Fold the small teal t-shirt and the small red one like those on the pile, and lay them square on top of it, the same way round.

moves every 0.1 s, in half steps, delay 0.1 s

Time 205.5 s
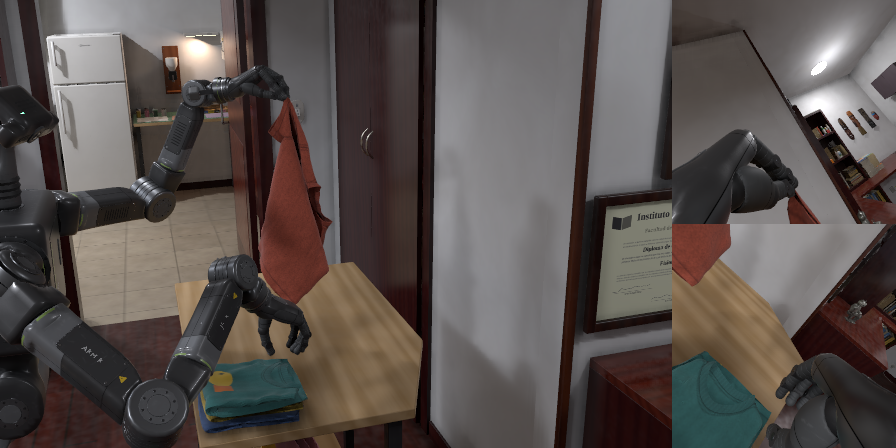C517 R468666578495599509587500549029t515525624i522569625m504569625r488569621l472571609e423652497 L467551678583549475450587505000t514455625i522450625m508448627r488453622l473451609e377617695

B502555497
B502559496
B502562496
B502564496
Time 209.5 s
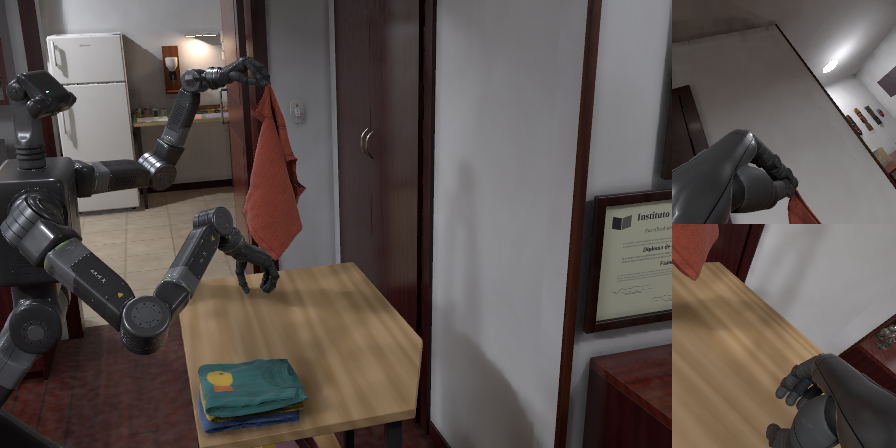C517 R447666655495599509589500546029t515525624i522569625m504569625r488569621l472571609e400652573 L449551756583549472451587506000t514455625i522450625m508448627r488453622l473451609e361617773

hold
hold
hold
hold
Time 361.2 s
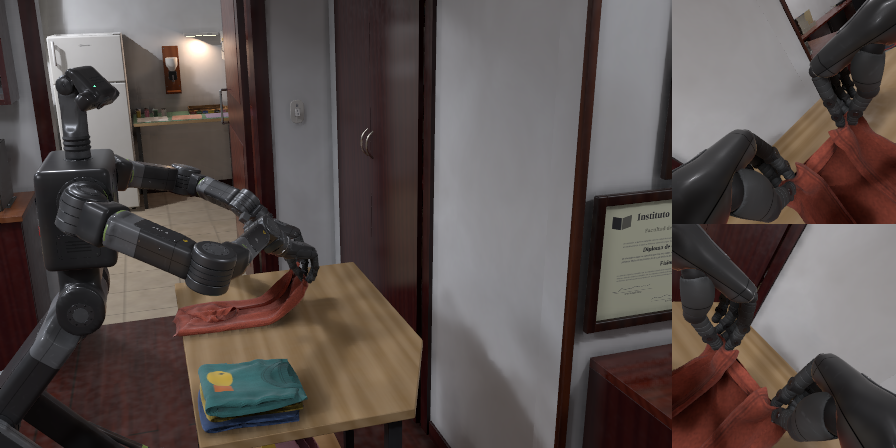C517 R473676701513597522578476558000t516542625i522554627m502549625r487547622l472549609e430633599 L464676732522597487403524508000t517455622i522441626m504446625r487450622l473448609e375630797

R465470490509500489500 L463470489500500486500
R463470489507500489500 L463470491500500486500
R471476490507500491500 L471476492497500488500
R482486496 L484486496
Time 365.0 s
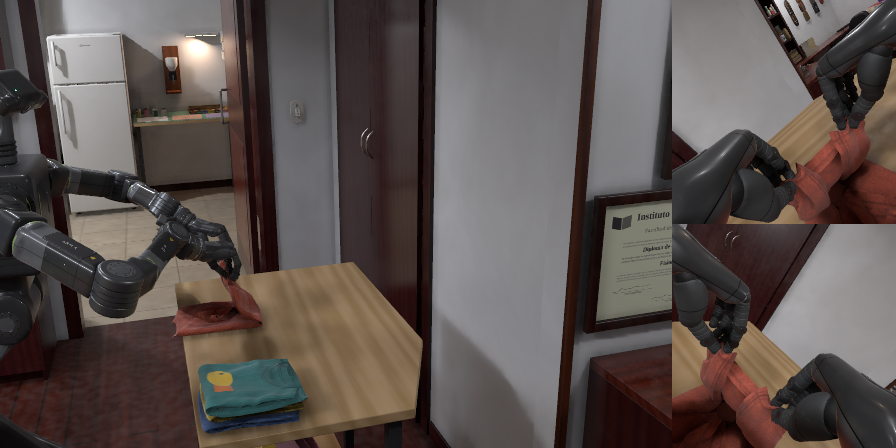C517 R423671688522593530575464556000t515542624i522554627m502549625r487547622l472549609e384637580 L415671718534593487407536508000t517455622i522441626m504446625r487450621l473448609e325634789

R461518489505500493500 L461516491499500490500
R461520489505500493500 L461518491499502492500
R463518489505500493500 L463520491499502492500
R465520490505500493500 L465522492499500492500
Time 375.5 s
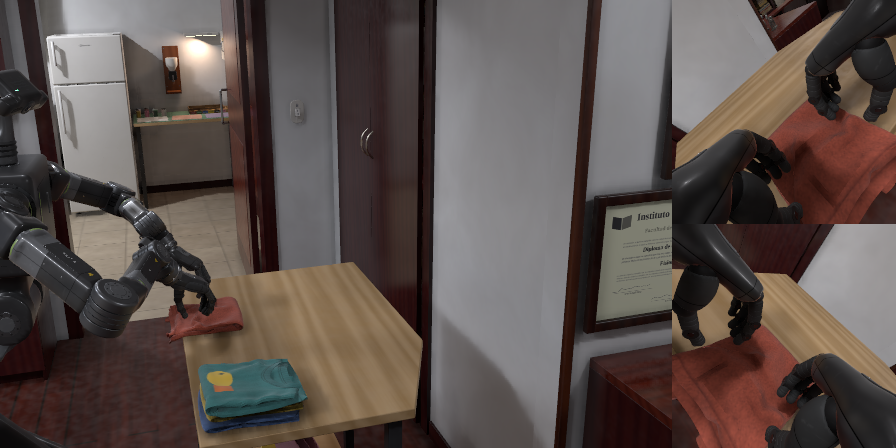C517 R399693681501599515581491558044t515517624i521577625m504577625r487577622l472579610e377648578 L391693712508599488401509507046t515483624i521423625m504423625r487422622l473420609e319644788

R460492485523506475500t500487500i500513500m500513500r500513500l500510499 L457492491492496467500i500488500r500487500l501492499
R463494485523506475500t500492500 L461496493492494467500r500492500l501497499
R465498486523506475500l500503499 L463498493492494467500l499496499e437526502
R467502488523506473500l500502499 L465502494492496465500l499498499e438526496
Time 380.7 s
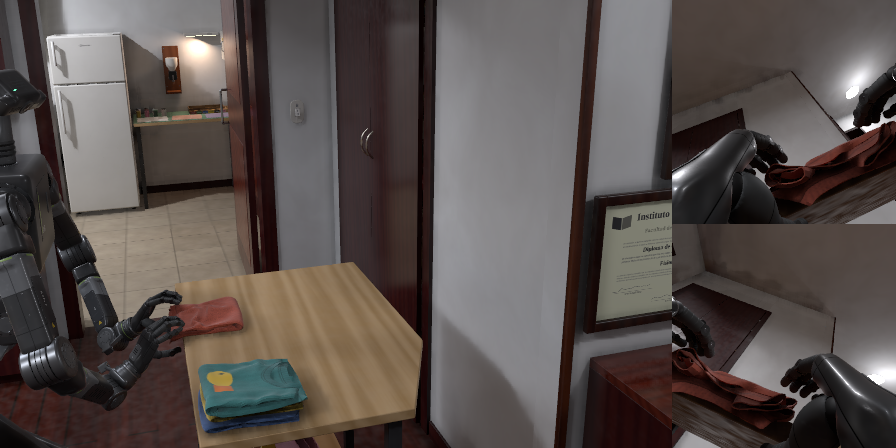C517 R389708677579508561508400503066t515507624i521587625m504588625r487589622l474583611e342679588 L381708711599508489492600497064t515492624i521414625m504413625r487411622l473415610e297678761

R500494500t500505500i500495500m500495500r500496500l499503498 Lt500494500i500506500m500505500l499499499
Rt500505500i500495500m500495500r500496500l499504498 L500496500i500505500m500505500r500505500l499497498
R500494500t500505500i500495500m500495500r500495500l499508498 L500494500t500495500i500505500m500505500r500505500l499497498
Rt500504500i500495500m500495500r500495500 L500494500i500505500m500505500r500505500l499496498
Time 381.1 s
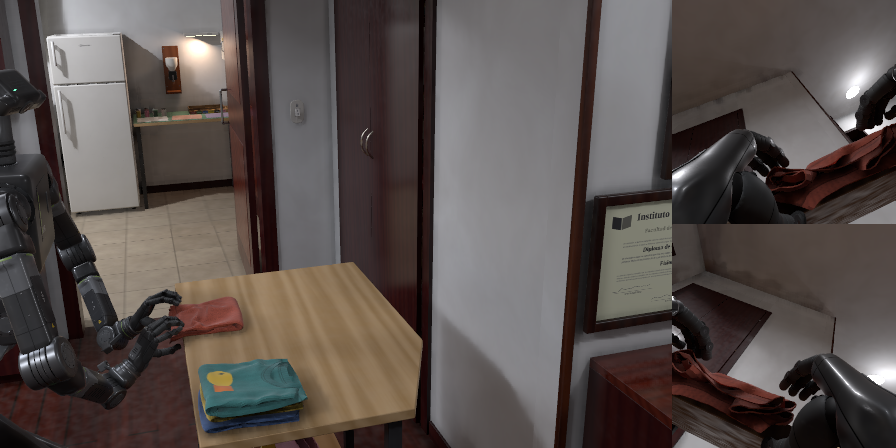C517 R389707676579508561508400503054t515513624i521581625m504582625r487583622l473584611e342679587 L381708711599508489492600497051t515486624i521421625m504419625r487417622l473418611e296677762

R500496500t500504500i500495500m500495500r500495500 Lt500496500i500505500m500505500r500505500l499492498
R502496500t500504500i500495500m500495500r500495500 L500496498t500497500i500505500m500504500r500505500
R502494500t500504500i500495500m500495500r500495500 L500494498t500496500i500505500m500504500r500505500
R500494500t500504500i500495500m500495500r500494500 L500494500t500501500i500505500m500504500r500505500
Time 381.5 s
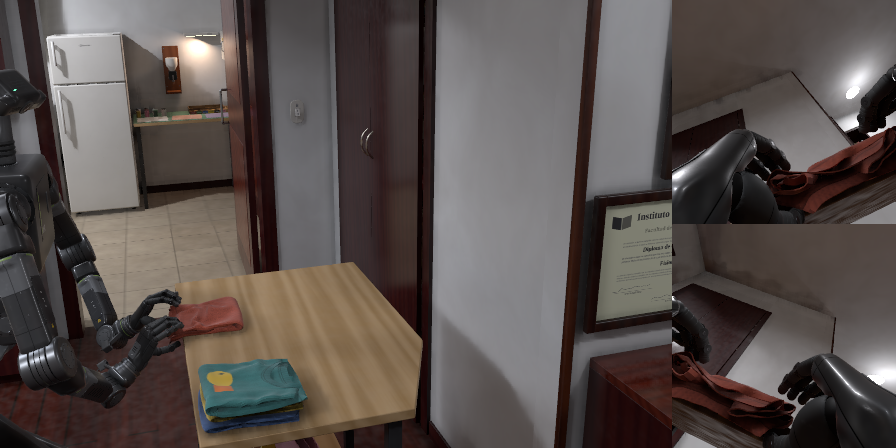C517 R389707677579508561508400503042t515517624i521575625m504575625r487577622l472590609e343679586 L381707711599508489492600497041t515482624i521427625m504425625r488423622l472410609e296677762

R500494500t500503500i500495500m500495500r500494500 L502496500i500504500m500504500r500505500
R500494500t500503500i500495500m500495500r500494499 L500496500i500504500m499504500r500506500
Rt500503500i500495500m500495500r500494500 L500494500i500504500m499504500r500505500
R500496500t500503500i500495500m500495500r500494500 L500494500i500504500m500504500r500506500
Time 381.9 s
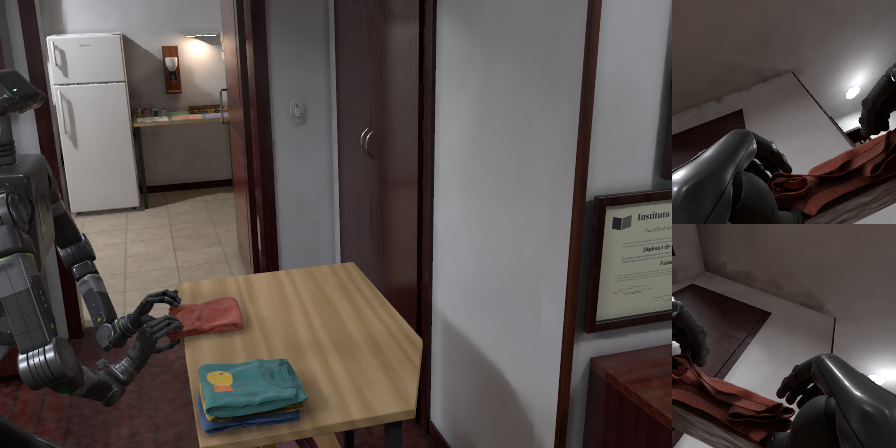C517 R389706677579508561508400503032t515521624i521568625m504569625r487569622l472590609e343679586 L381706711599508489491600497037t515484624i521433625m504430625r488430622l472410609e296677763

R500496500t500503500i500495500m500495500r500495500 Li500505500m500504500r500506500
R500496498t500504500i500495500m500495500r500494500 L500496500i500505500m500504500r500506500
R502496498t500504500i500495500m500495500r500494500 L502496500i500505500m500504500r500506500
Rt500504500i500495500m500495500r500495500 Li500505500m500504500r500506500
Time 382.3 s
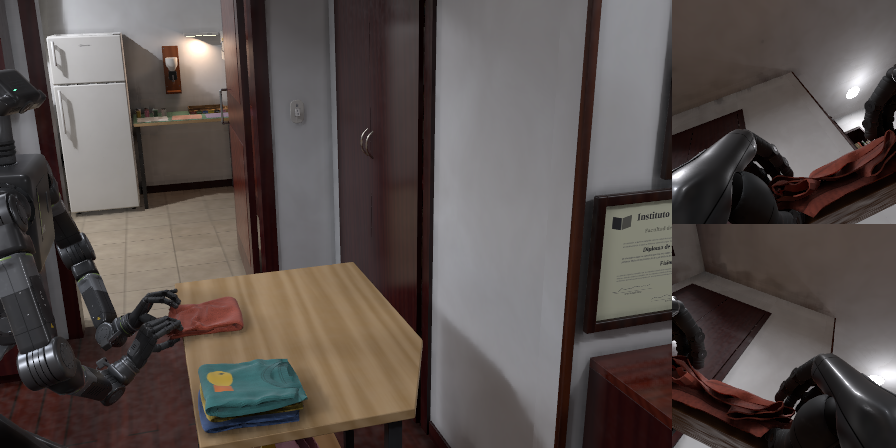C517 R389705676579508561508400503022t515525624i521562625m504562625r487562622l472590609e343678585 L381705711599508489491600497032t515484624i521439625m504435625r488437622l472410609e296677763

Rt500504500i500495500m500495500r500494500 Li500505500m500504500r500506500
Rt500504500i500495500m500495500r500494500 Li500505500m500504500r500506500
Rt500504500i500495500m500495500r500494500 Li500505500m500504500r500506500
R502498502t499504500i500494500m500495500r500494500 L502498500i500505500m500504500r500506500
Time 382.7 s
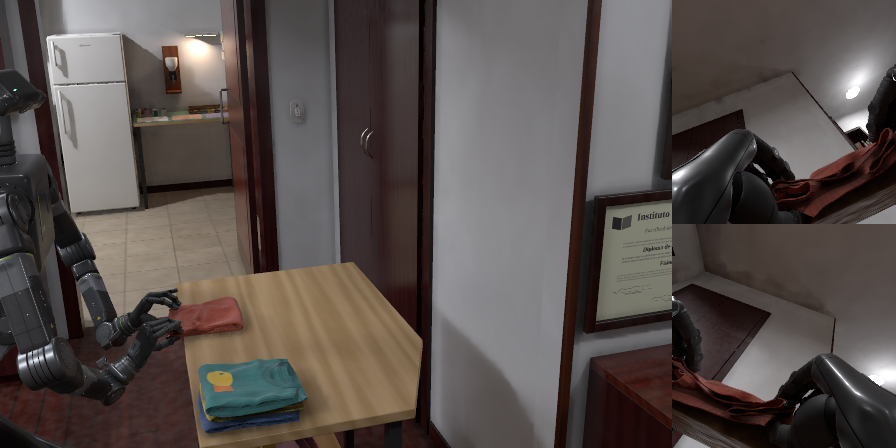C517 R389705676579508561508400503011t516530624i521556626m504556625r488555622l472590609e343678585 L381705711599508489492600497026t515484624i521445626m504440625r488445622l472410609e296677763

Rt499504500i500494500m500495500r500494500 Li500506499m500505500r500506499
Rt500504500i500494499m500495500r500494499 Li500506499m500505500r500506499
R502500500t500505500i500494498m500495500 Li500505499m500505500
Rt500506499m500494499 L502498502m500505500
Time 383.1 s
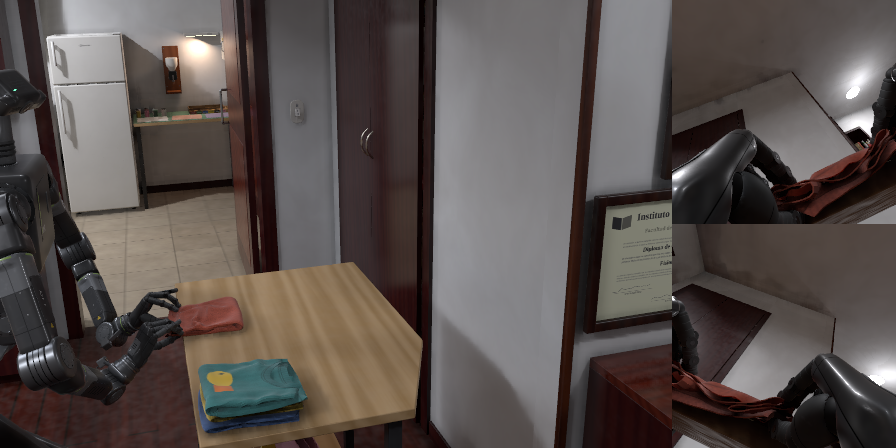C517 R389705677579508561508400503005t515531625i521551626m504551626r488548621l472590609e343678585 L381705711599508489492600497020t515484624i521451625m504446625r488452621l472410609e296677763

R502498500t500504499i500498499m500498499r500499500 Lm500505500
R502498500t501519494i499490497m500495497 L502500500i500501500m500505500
Rt503533486i498482492m501491495l501499500 Lt500495500i500499500m500501499
Rt505542478i497476488m501488493l501498501 Lt501483498i499505498m501503498
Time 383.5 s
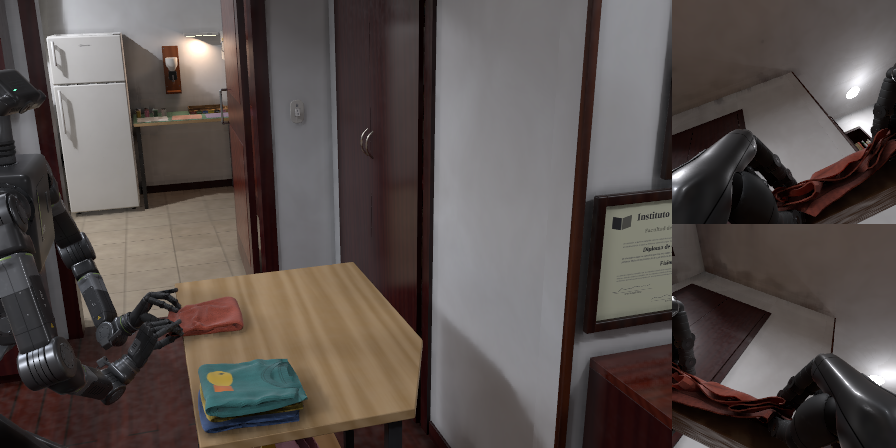C517 R389705677579508561508400503003t516533625i521551626m504550626r488547621l472590609e343678585 L381705711599508489492600497017t515483624i521452625m504451625r488453621l472410609e296676764

Lt501476496i499510496m501505497
Rl500498501 Lt501479496m500506498
Rl500499500 Li499507497m500506499
Ri496476488m500487493 Lt500484495m500506498
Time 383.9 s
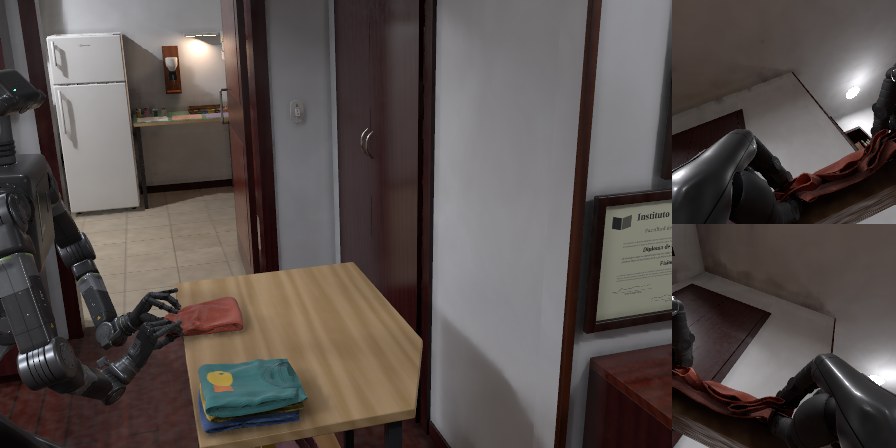C517 R389705677579508561508400503002t516534625i522551626m506551626r488547621l472587610e343678585 L381705711599508489491600497004t516473624i521455624m504453625r488453621l472410609e296676764

Rl500501500 Lt500483495
Rm502486493 Lt501482495i500509496
Rt505542478i496475487
Lt502476492i500513494m501507496l500501500
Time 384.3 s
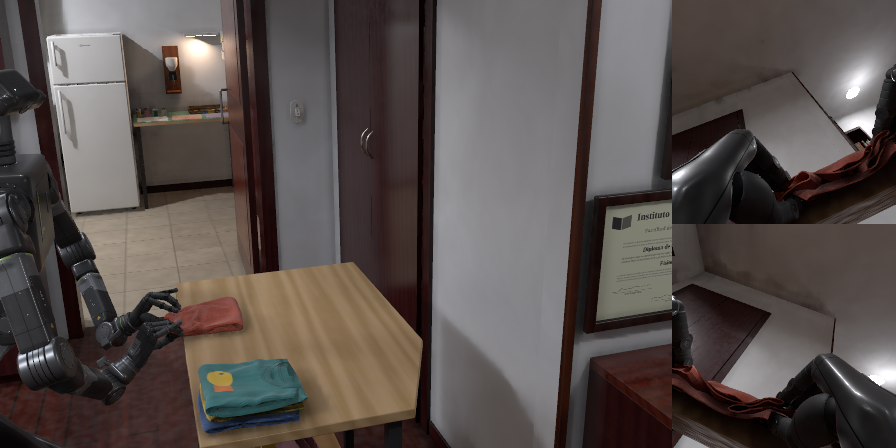C517 R389705677579508561508400503001t516534625i522550626m502549626r488547621l472587610e343678585 L381705711599508489491600497003t516472624i518454624m503454625r488453621l472410609e296676764

L500500500t502475492
Rm504487493 L498498500t502475491i500514493l500501500
Lt501477492i498512494m502506497l500502500
L498498498t500483495i498509496m502505498
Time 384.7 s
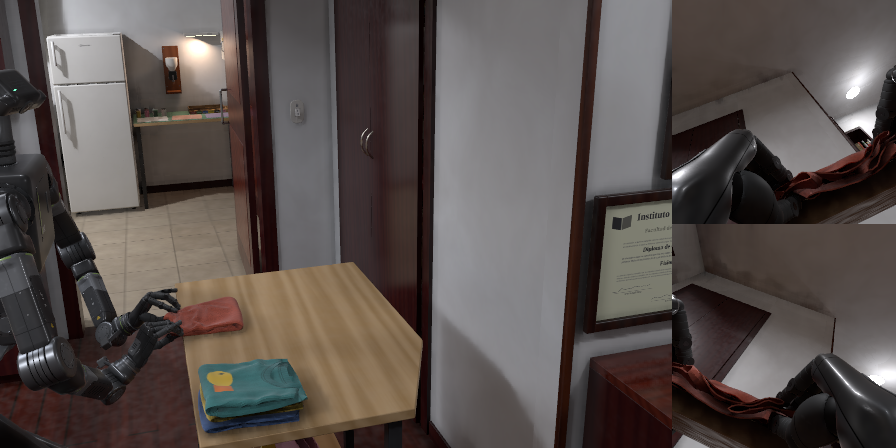C517 R389705677579508561508400503001t516534625i522550626m502549626r488547621l472588610e343678585 L380705711599508489492600498002t517471623i521453625m502454625r488453621l472412609e296676764

L498498498
L498498500l500501500
L500496500
Ll500501500
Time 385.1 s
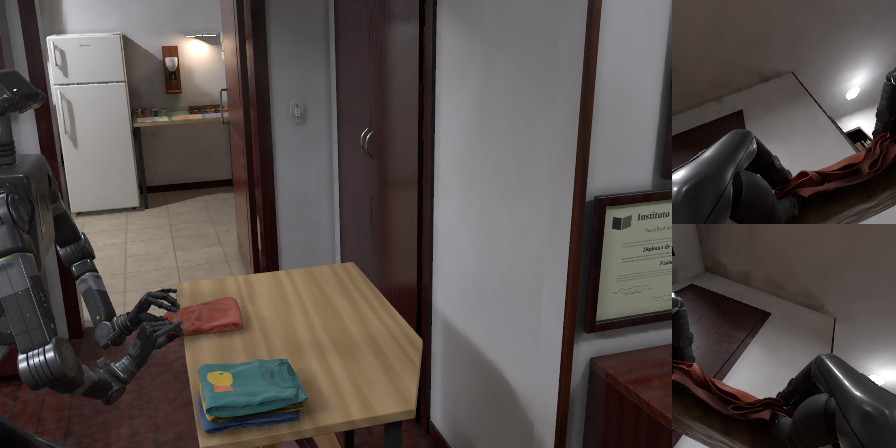C517 R389705677579508561508400503001t516534625i522550626m502549626r488547621l472588610e343678585 L380704711599508489492600498003t517471624i521453625m504453626r488453621l472414609e295676764

Ll500501500
hold
Ll500501500
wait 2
R504482500500500504500 L504484500500500504500l500501500
R506466501499500510500 L506470501497500510500
R508458501496502514500 L508462503496500514500
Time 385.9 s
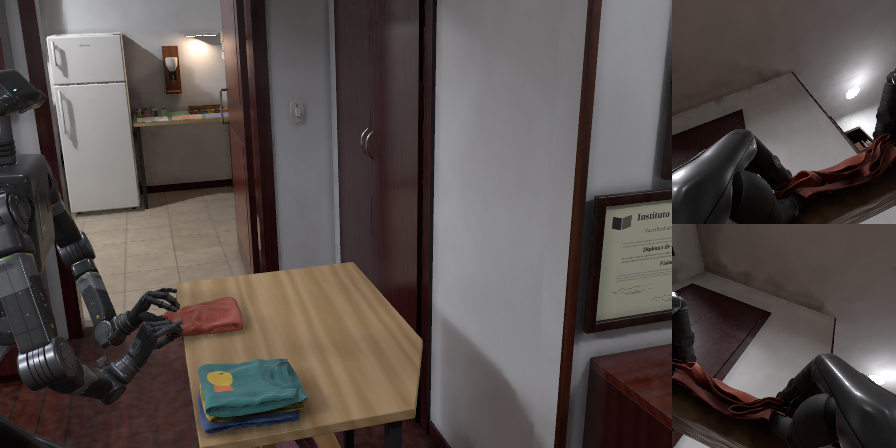C517 R389702677579510561510401503001t516534625i522550626m502549626r488547621l472588610e343677583 L381702711599510489490599497003t517471624i521453625m504454626r488453621l472416609e294675766

R508458501496502518500 L508460503496500518500l500501500e494476535
R508456501496500520500 L510458501496500520500
R510458501495498522500 L510460501493500521500
R512460501493500521500 L512460503493500521500l500501500
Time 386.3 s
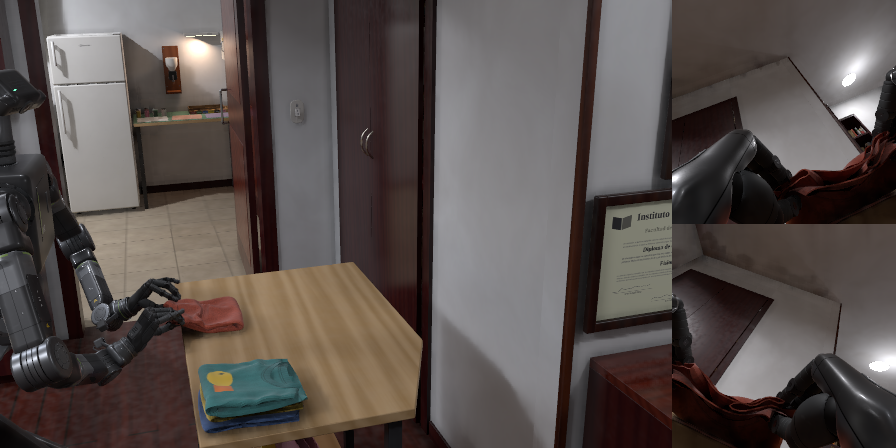C517 R391694677577522560523403506001t516534625i522550626m502549626r488547621l472588610e343673575 L382694711597522489477597493003t517471624i521453625m504454625r488453621l472417609e292670773

R512460503493500521500 L512460503493502521500
R514460504495500522500 L514460504495502522500
R516464504495500522500e510484483 L514464504495500522500l500501500
R518466502493500521500e514484486 L518464504493500521500
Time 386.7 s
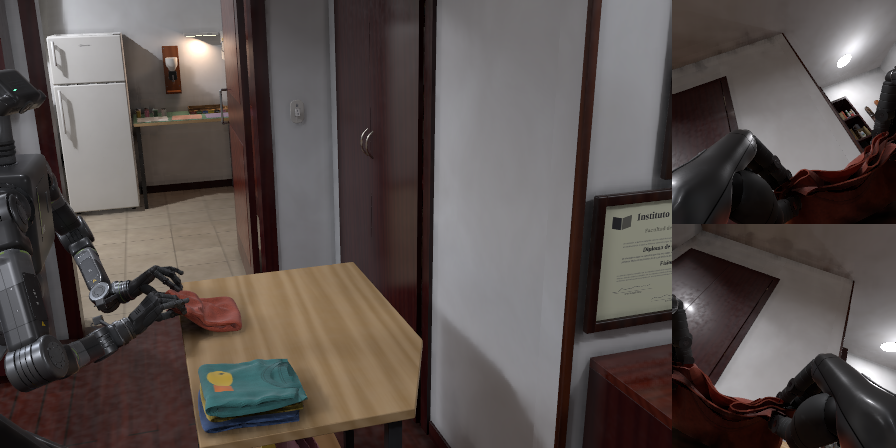C517 R393687678572537559538408510001t516534625i522550626m502549626r488547621l472588610e344670571 L384687712592537487462592489003t517471624i521453625m504454625r488453621l472418609e291666778

R518466502493500521500 L518466504493500521500
R518466502495500522500 L518466504495500522500l500501500
R518464504495500522500 L518466504495500522500
R520464504493500521500 L518464504493500521500
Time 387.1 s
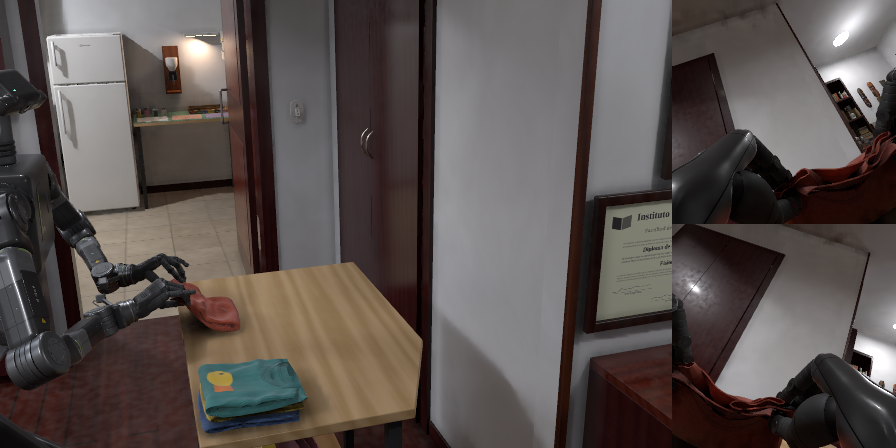C517 R396680678565550557552416514001t516534625i522550626m502549626r488547621l472588610e347667569 L387681712585550485448584486003t517471624i521453625m504454625r488453621l472419609e292662782

R518468504493500521500 L516466502493500521500l501501500
R510480503496500514500 L510480501496500514500
hold
hold
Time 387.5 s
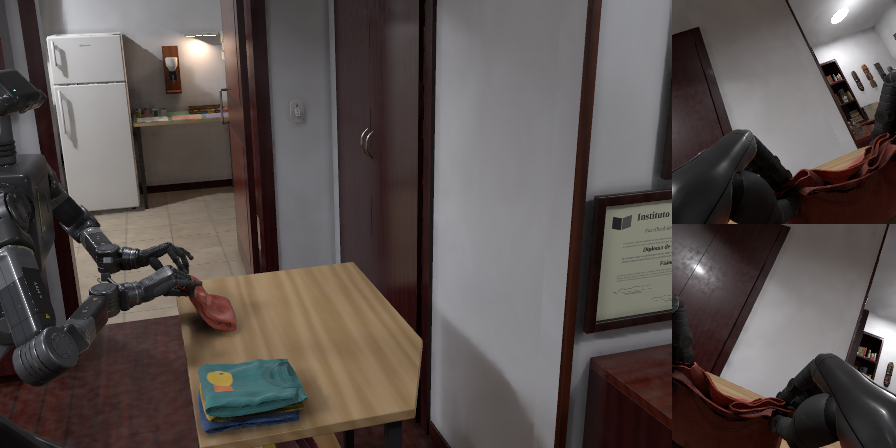C517 R399676679558560555562423517001t516534625i522550626m502549626r488547621l472588610e350666569 L390676713579559483438577483003t516471624i521453624m504454625r488453621l473420609e294660783

hold
hold
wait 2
R512484501497500510500 L512484503499500510500
R524470505495500522500 L522470505495500522500
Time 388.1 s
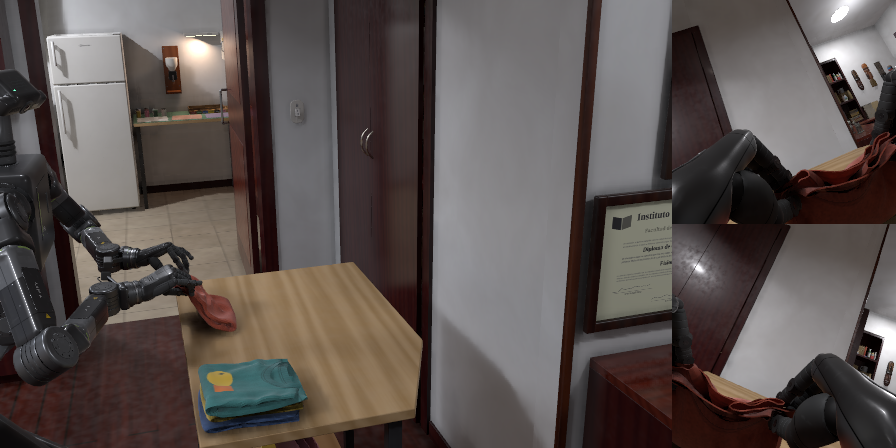C517 R399676679558560555562424517001t516534625i522550626m502549626r488547621l472588610e351665569 L390676713578560483438576482003t516471624i521453624m504454625r488453621l473420609e295660784

R530460506493500525500 L527460507493500525500t501480494i499511495m501505497l500501500
R528464505493500527500e555468511 L527462507493500527500t500482495i499510496e546468516
R526462505493500525500 L527462507493500525500e551466514
R525464507493500525500 L526462505493500525500t500480494e551466512
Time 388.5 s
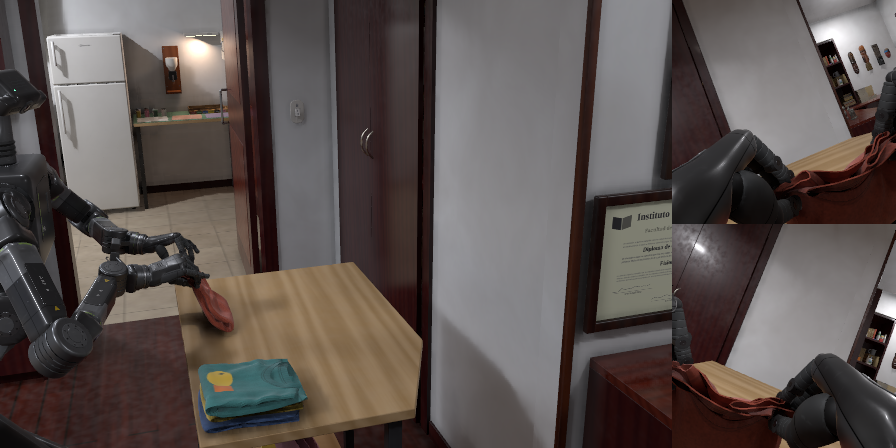C517 R404668680546572552575437521001t516534625i522550626m502549626r488547621l472588610e362659572 L395668714566572479425563479002t517472624i524455624m504454625r488453621l473421609e304654787

R525462507493500525500 L526462505495500526500t500481494
R526460505493500525500 L524462505495500526500t501479494i497509496l500501500
R524458505493500523500 L522460505493500523500
R522458505495500522500 L522458505493500523500t501481494
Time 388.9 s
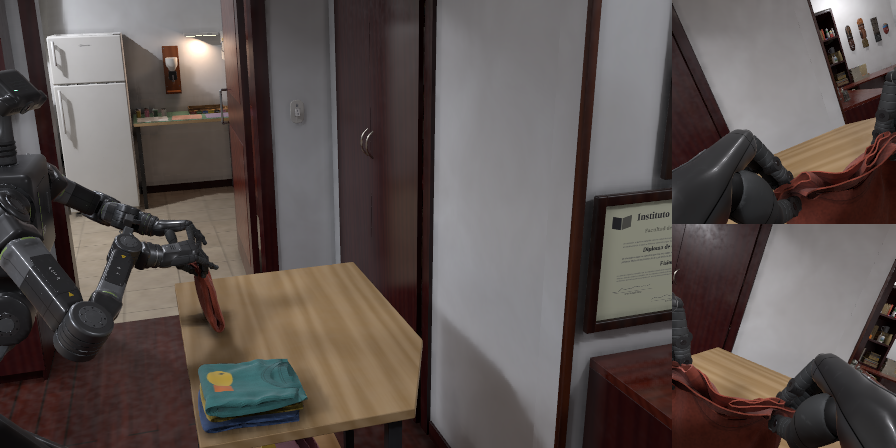C517 R409661681533582548585452523000t516534625i522550626m502548626r488547621l472588610e372652576 L400661715553582476415548476002t516472624i521454624m504454625r488453621l473422609e314647788

R522454505495500522500 L522454505495500522500
R522454505493500521500e542454519 L520454504495500522500
R520454504493498521500e540452519 L518454504494500519500l500501500
R518452504496498520500e534458520 L518452504494500519500
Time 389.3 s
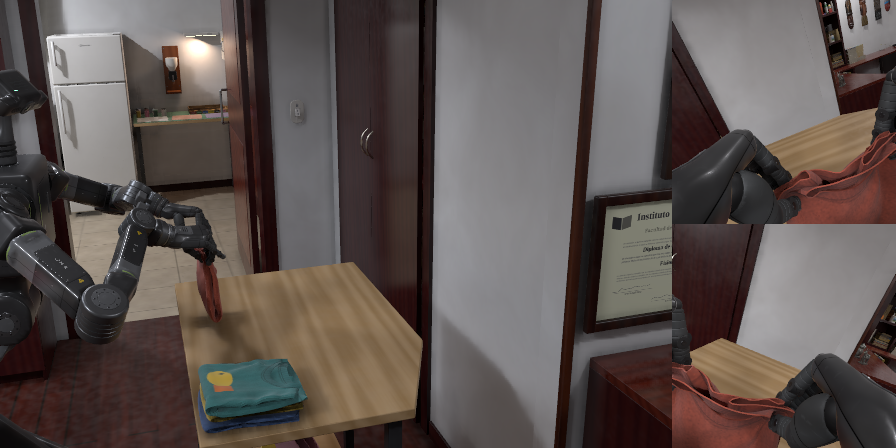C517 R413652682520588544591467525000t516535625i522550626m502547625r488547621l472588610e381644580 L404652716539588472409533474002t516471624i520454624m504454625r488453621l473422609e323639788

R512452503496500516500e528466520 L512452501496502516500
R506450501497500512500e524468519 L508450501499500512500
R504450500497500508500e522468517 L504450500499500508500l500501500
R502450500499500506500 L502450500497500506500
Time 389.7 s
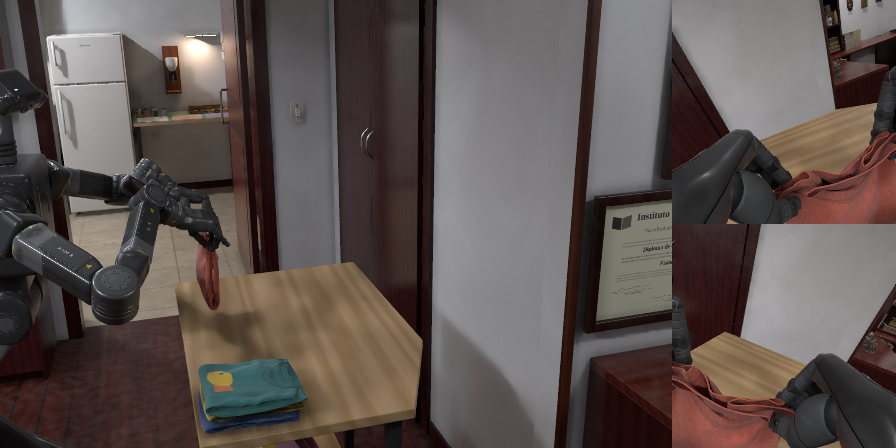C517 R415643683510590542594478527000t516535625i522550626m502547625r488547621l472588610e386637584 L406643717530591470406522474002t516471624i520454624m504454625r488453621l473423609e329633788

R500450500499500506500 L500450500497500506500
R500454500497500506500 L500454500499500506500l500501500
R500468500 L500468500500500504500
R498486500500500502500
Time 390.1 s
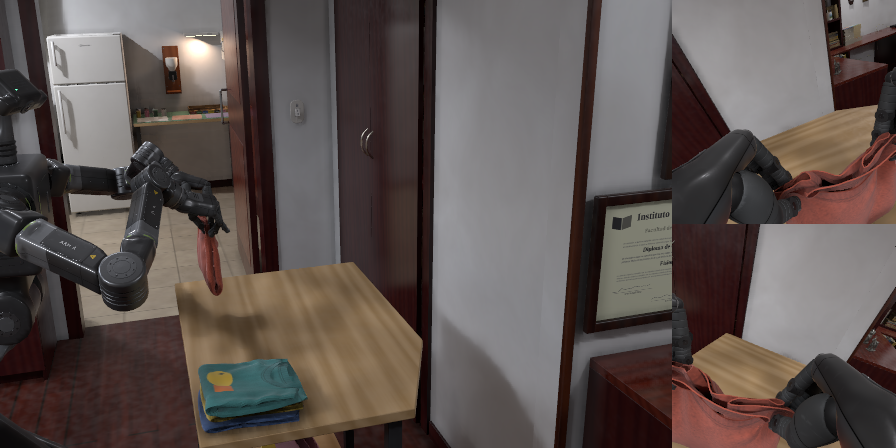C517 R416633683506591540595482527000t516535625i522550626m502547625r488547621l472588610e389631587 L407634717526591468405518474002t516471624i520454624m504454625r488453621l473424609e333628787

Ll500501500
R498498498
hold
Ll500501500
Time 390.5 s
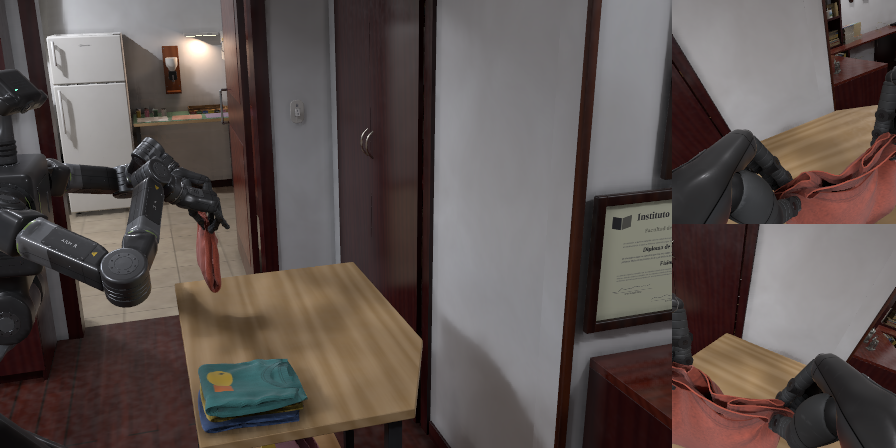C517 R416633683505591540595483527000t516535625i522550626m502547625r488547621l472588610e389631587 L407633717526591468405518473002t516471624i520454624m504454625r488453621l472425609e333628787

hold
L496498500
R496498500 Ll500501500
hold
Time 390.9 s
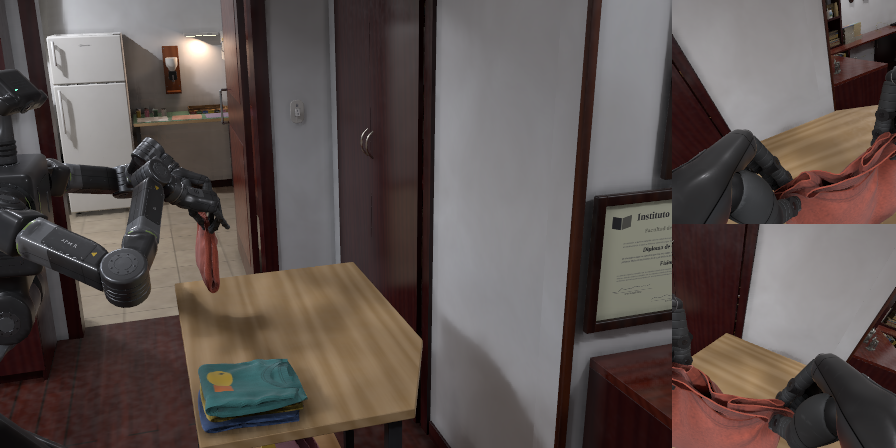C517 R416633683505591540595483527000t516535625i522550626m502547625r488547621l472588610e389631587 L406633717526591468405518473002t516471624i520454624m504454625r488453621l472426609e333628787

hold
Ll500501500
hold
hold
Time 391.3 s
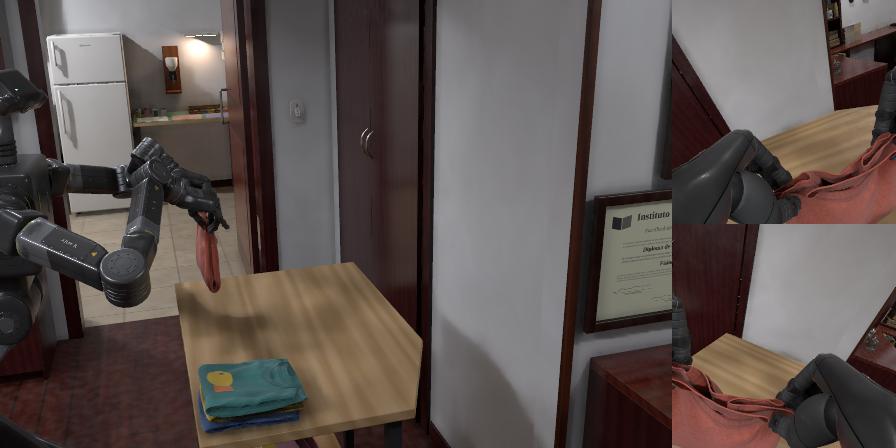C517 R416633683505591540595483527000t516535625i522550626m502547625r488547621l472588610e389631587 L406633717526591468405518473002t516471624i520454624m504454625r488453621l472427609e333628787

Ll500501500
hold
hold
R498498498 Ll500501500
B500497500
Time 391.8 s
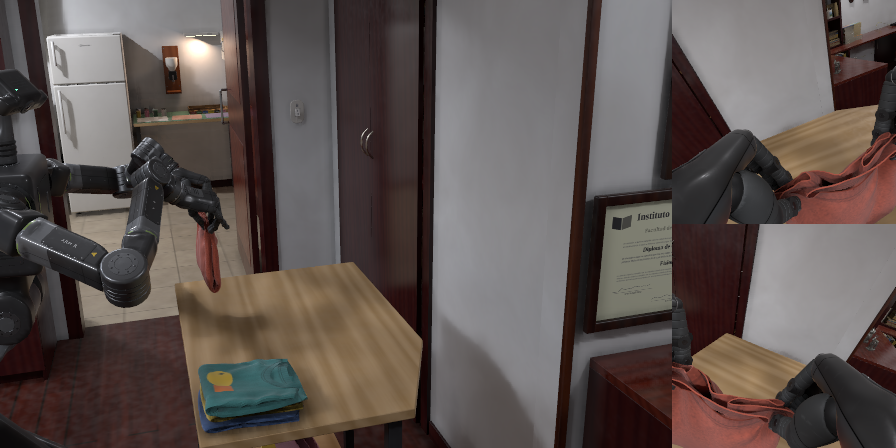C517 R416633683505591540595483527000t516535625i522550626m502547625r488547621l472588610e389631587 L406633717526591468405518473002t516471624i520454624m504454625r488453621l472428609e333628787

B500490500
L498496496l500501500 B501482501
B501474501
B501466501
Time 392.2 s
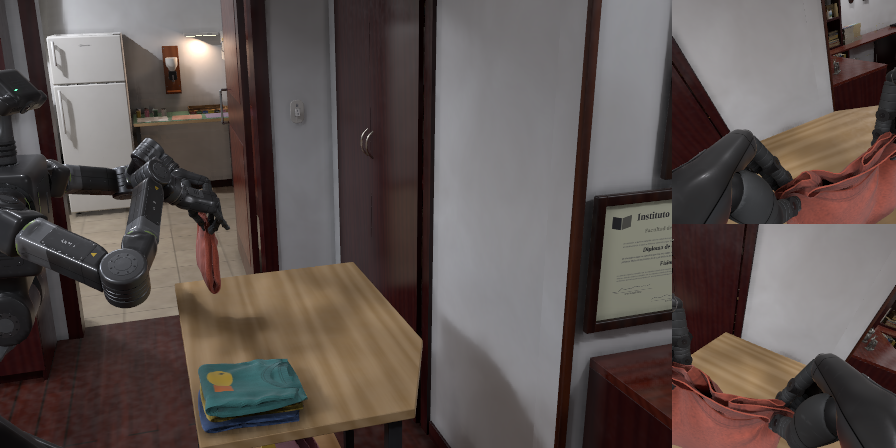C517 R417633679505591540595483527000t516535625i522550626m502547625r488547621l472588610e391631580 L408633713526591468405518473002t516471624i520454624m504454625r488453621l472429609e335628780

L499498494l501501500 B502459502
B502453502
B502447502
Ll500501500 B502444502
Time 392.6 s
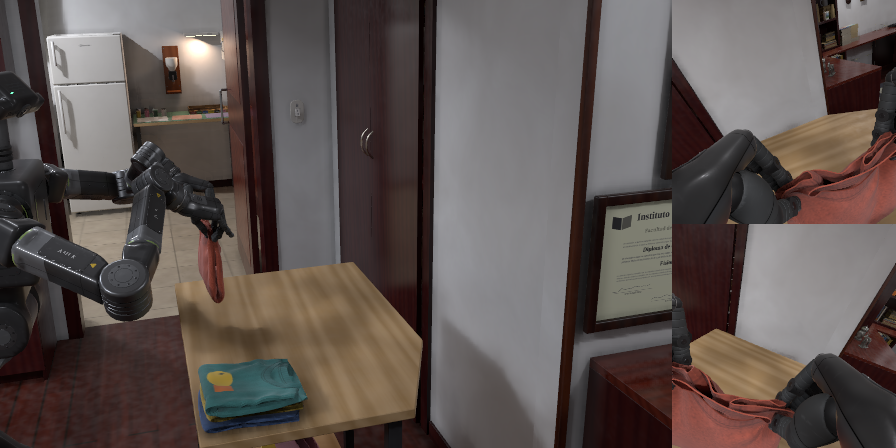C517 R423633661505591540595483527000t516535625i522550626m502547625r488547621l472588610e397632561 L413633695526591468405518473002t516471624i520454624m504454625r488453621l473430609e340628761

B503439503
B503436503
Ll500501500 B503433503
B502434502
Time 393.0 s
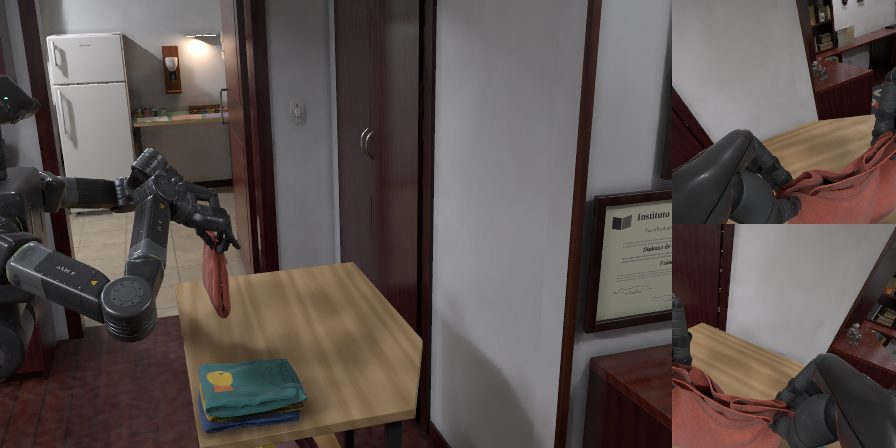C517 R430633636505591540594483528000t516535625i522550626m502547625r488547621l472588610e406631536 L420633670526591469406518472002t516471624i520454624m504454625r488453621l473431609e347628736

B502432502
Ll500501500 B502434503
B503436503
B503440502
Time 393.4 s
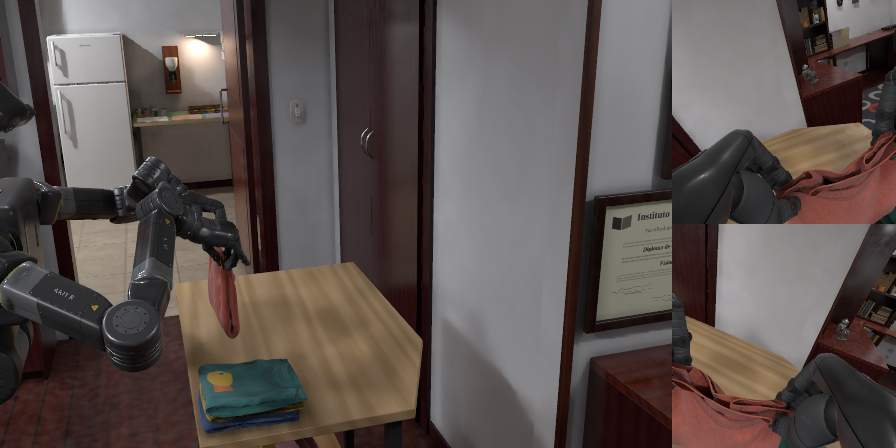C517 R439633609504591541594483529000t516535625i522550626m502547625r488547621l472588610e415631510 L428633643527591469406518471002t516471624i520454624m504454625r488453621l472432609e354628708

Ll500501500 B502444502
B502449502
Ll500501500 B502454502
Ll500501500 B501461502
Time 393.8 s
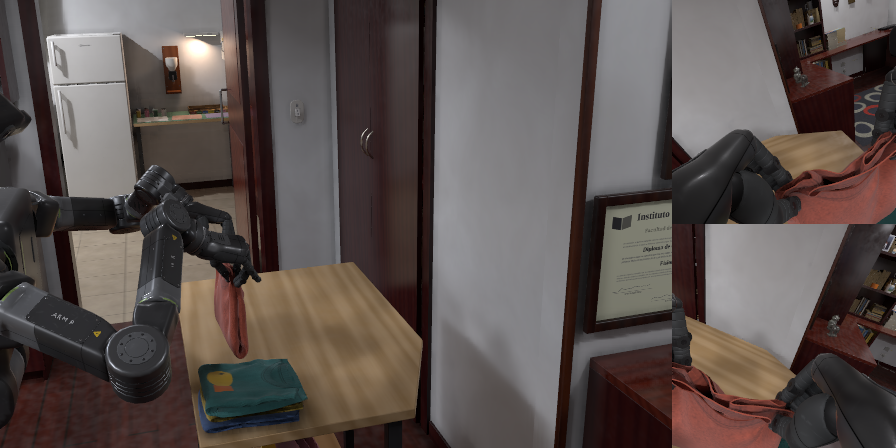C517 R446633587504591541594483529000t516535625i522550626m502547625r488547621l472588610e423631488 L436633621527591469406518471002t516471624i520454624m504454625r488453621l472433609e361628687

B501469501
Ll500501500 B501475501
Ll500501500 B501483501
B500492501
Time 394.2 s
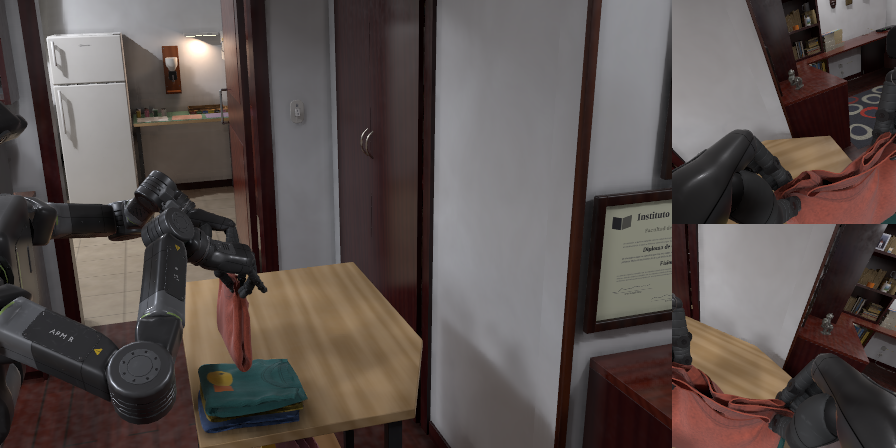C517 R450633575504591541594483530000t516535625i522550626m502547625r488547621l472588610e427631478 L439633609527591469406518470002t516471624i520454624m504454625r488453621l472434609e363628676

Ll500501500
Ll500501500
hold
Ll501502500
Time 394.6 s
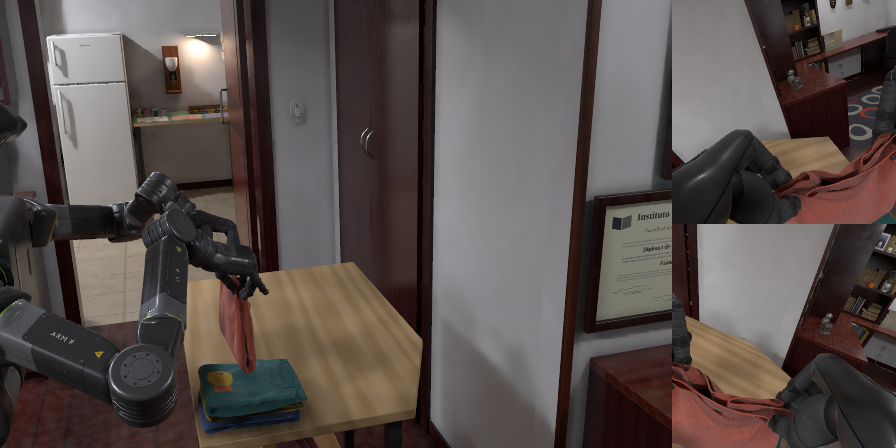C517 R450633575504591541594483530000t516535625i522550626m502547625r488547621l472588610e427631478 L439633609527591469406518470002t516471624i520454624m504454625r488453621l472435609e364628676

hold
hold
Ll500501500
hold
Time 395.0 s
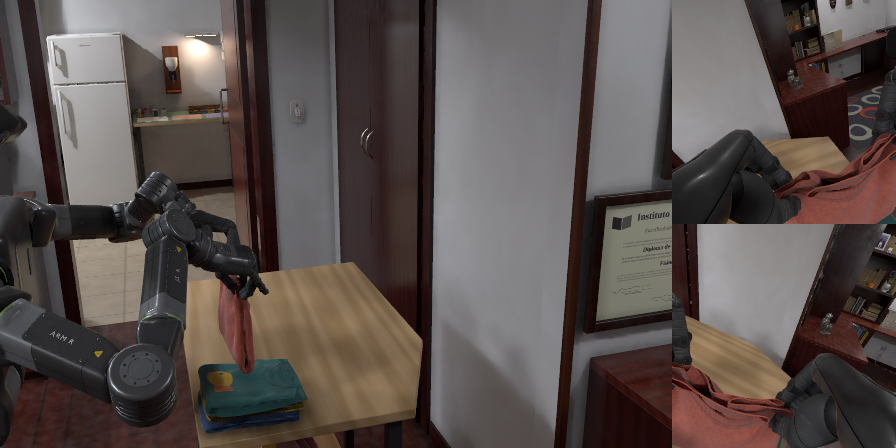C517 R450633574504591541594483530000t516535625i522550626m502547625r488547621l472588610e427631478 L440633608527591469406518470002t516471624i520454624m504454625r488453621l473436609e364628676

Ll500501500
Ll500501500
Ll500502500
hold
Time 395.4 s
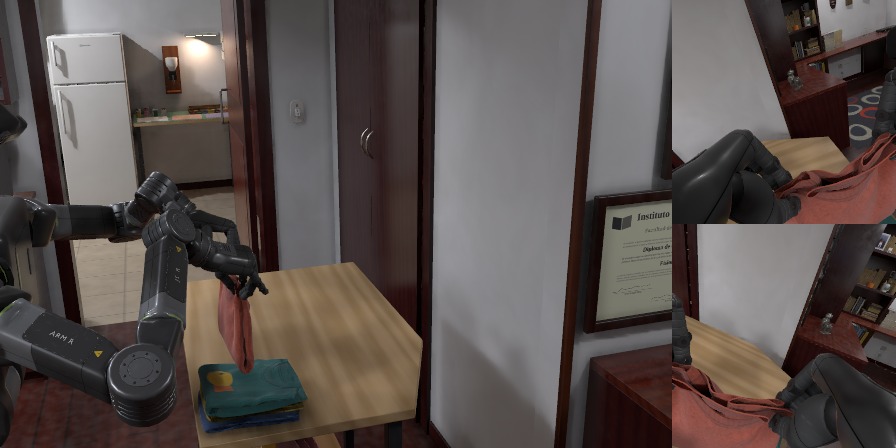C517 R450633575504591541594483530000t516535625i522550626m502547625r488547621l472588610e427631478 L440633608527591469406518470002t516471624i520454624m504454625r488453621l472438609e364628676

R494498497 L494498497
R487500492500500502500 L489500493500500502500l501502500
R481502490 L483502490
R479502489500502502500 L479502487500502502500
R479502489500502502500 L479502489500502502500l500502499
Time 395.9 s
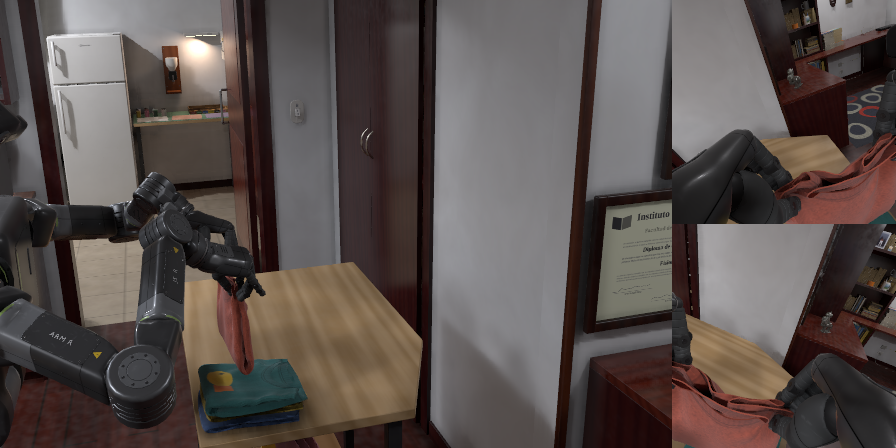C517 R448634573503591540594484530000t516535625i522550626m502547625r488547621l472588610e426632476 L437634607526591469406517470002t516471624i520454624m504454625r488453621l472440610e364628676

R479502489 L481502490500502504500
R479504489498500504500 L481504490
R479504489 L481504490500500502500
R479506489500500504500 L481506490500500504500
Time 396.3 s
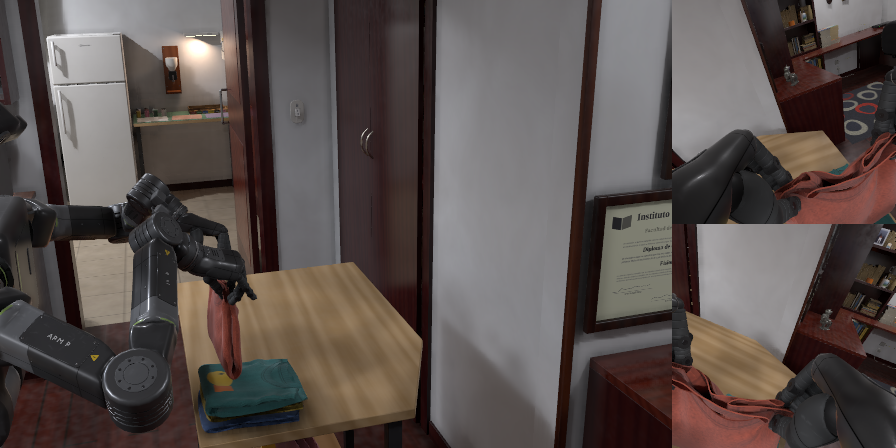C517 R444635571502592540595486529000t516535625i522550626m502547625r488547621l472588610e426632475 L434635605524592468405515471002t516471624i520454624m504454625r488453621l472442609e364629676

R479508489 L481506490
R481508492500502504500 L481508490500502504500
R481508492 L481508492
R481510494498500504500 L481510492498500504500
